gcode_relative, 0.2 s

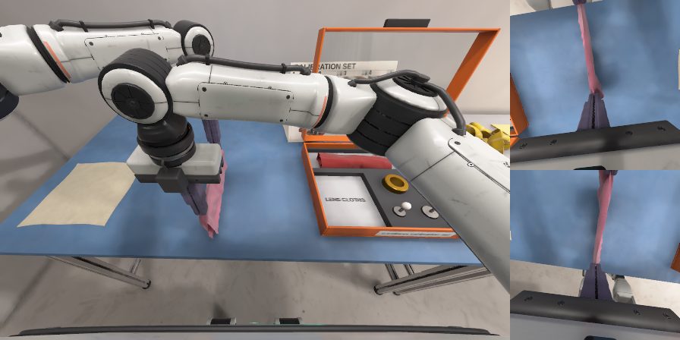R 339 120 135, 0 0 -100, -2 -100 0, 2. L 543 116 135, 0 0 -100, 2 100 0, 2. Base. Head 0 48. Camera 149 0 471, 67 0 -74, 0 -100 0

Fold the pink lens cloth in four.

T1 G91 G1 X0.0 Y0.0 Z0.0 A0.0 B0.0 C0.0 S0.0
T2 G91 G1 X0.0 Y0.0 Z0.0 A0.0 B0.0 C0.0 S4.2
